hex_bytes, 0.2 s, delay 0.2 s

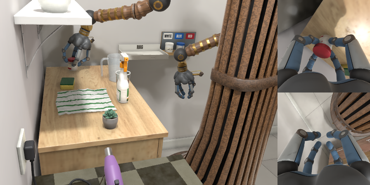R 346 630 1478, 27 95 13, -84 30 -46, 33, tips 0 -27 179, 26 0 179, 0 26 179, -26 0 179. L -368 442 1442, -37 93 -3, 88 36 30, 53, tips 0 35 178, 33 0 177, 0 -38 178, -33 1 177. Base. Camera 1319, 2 39 92, 100 -6 0

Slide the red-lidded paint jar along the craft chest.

800800800800800800D458008008008008008008008008008008008008108707DF7A48DBA97CDD80080080080A802814800800800800800800800800800
